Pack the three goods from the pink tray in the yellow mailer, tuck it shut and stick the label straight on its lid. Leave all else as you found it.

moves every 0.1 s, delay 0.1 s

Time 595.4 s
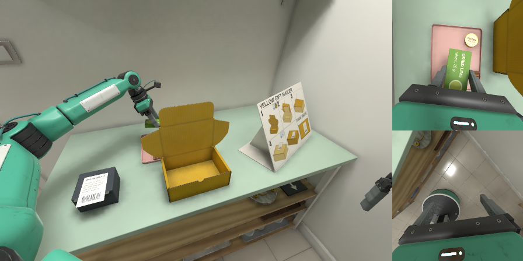C534 R614593300500600500593499464110e655553217 L455596414539592503518496402055e380566337 E521534

L521451484498485504500
L522451484499485503500
L522452482499485503500
L522454479499484503500
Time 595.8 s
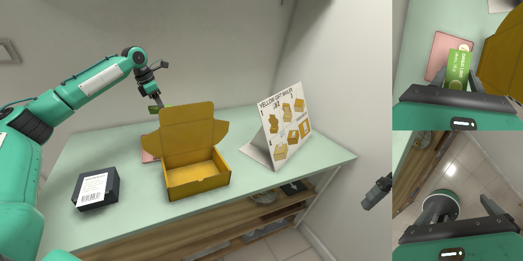C534 R614593300500600500593499464110e655553217 L465574407532594510540496409055e384556340 E521534

L522457474500483503500e514476506
L522461469500483502500
L522466463500483502500
L521474458500482502500
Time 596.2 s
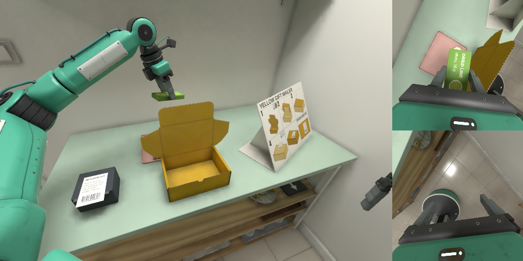C534 R613593300500600500593499464110e655553217 L474555395525595517562498422055e390546342 E521534

L520481454500482502500
L519487450500483502500e508478499
L518493448501483502500e505474496
L516500447501483501500e505472494
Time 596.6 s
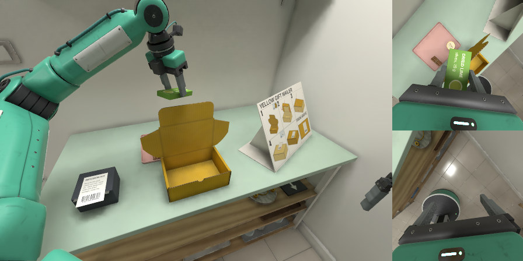C534 R613593300500600500593500464110e655553217 L483547376516596523581501441055e394538343 E521534

L514510450502482500500e506476495
L513520455503479500500e509483499
L509533465503477500500
L504545480503477500500
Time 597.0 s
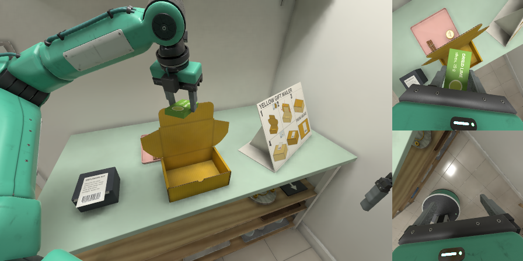C534 R614593300500600500593500464110e655553217 L490551354507595532594504467055e397528341 E521534

L500552494503479499500
L496553505503482499500
L493552512504484499500e502520507
L492552515505485499500e501520506
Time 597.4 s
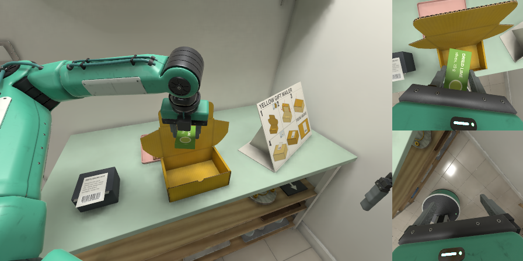C534 R613593300500600500593500464110e655553217 L490576351495593537600504502055e401535345 E521534

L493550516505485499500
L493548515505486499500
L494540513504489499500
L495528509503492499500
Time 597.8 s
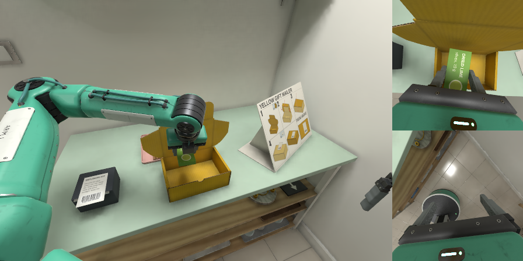C534 R613593300500600500593500464110e655553217 L488595358489590542597502522055e401542347 E521534

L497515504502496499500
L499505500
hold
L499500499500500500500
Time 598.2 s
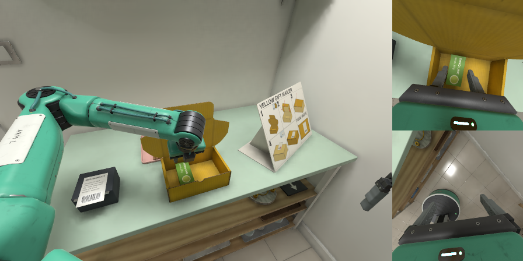C534 R613593300500600500593500464110e655553217 L487604361486589543596500530050e402547348 E521534

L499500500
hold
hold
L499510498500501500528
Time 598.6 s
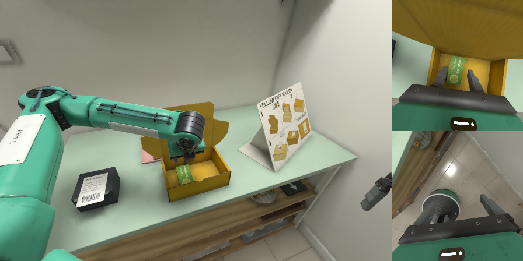C534 R613593300500600500593500464110e655553217 L487604361486589543596500530050e402547348 E521534

L500521498
L500532498500501500500
L499538499
L499536498e504516503
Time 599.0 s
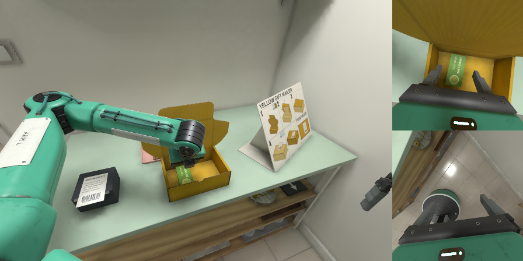C534 R613593300500600500593500464110e655553217 L487613361487589544596500528078e402552349 E521534

L499528499
L500520499
L499515499
L499508499
